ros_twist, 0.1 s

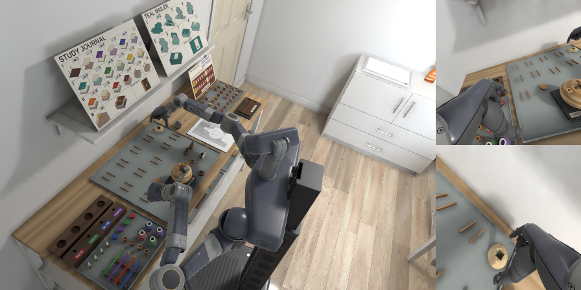R 692 -444 58, 2 0 -100, 100 2 2, 62, tips 15 -5 124, 15 99 125, 6 44 74, -10 40 66, -22 39 59. L 422 100 197, 0 -34 -94, -100 1 0, 59, tips 15 3 124, 15 -97 126, 6 -44 74, -10 -41 66, -21 -40 59. Base. Camera 106 822 1321, 12 -70 -70, -94 -31 15

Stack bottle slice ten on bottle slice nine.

right_twist: {linear: {x: 0.000, y: -0.003, z: -0.043}, angular: {x: 0.00, y: 0.01, z: -0.04}}
right_gripper: {position: 0.052}
right_thumb: {thumb_x: 0.000, thumb_y: 0.000, thumb_z: 0.000}
right_index: {index_x: 0.000, index_y: 0.000, index_z: 0.000}
right_middle: {middle_x: 0.000, middle_y: 0.000, middle_z: 0.000}
right_ring: {ring_x: 0.000, ring_y: 0.000, ring_z: 0.000}
right_little: {little_x: 0.000, little_y: 0.000, little_z: 0.000}
left_twist: {linear: {x: 0.000, y: 0.000, z: 0.000}, angular: {x: 0.00, y: 0.00, z: 0.00}}
left_gripper: {position: 0.059}
left_thumb: {thumb_x: 0.000, thumb_y: 0.000, thumb_z: 0.000}
left_index: {index_x: 0.000, index_y: 0.000, index_z: 0.000}
left_middle: {middle_x: 0.000, middle_y: 0.000, middle_z: 0.000}
left_ring: {ring_x: 0.000, ring_y: 0.000, ring_z: 0.000}
left_little: {little_x: 0.000, little_y: 0.000, little_z: 0.000}
cmd_vel: {linear: {x: 0.000, y: 0.000}, angular: {z: 0.00}}
